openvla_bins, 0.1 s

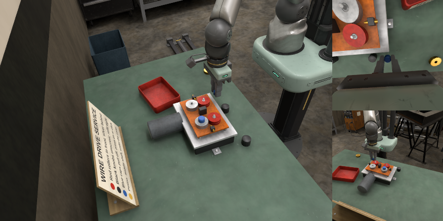R 176 -69 869, 12 69 71, -30 -66 69, 19. Camera 648, -12 -69 -71

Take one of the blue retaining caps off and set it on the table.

129 132 133 128 128 128 0
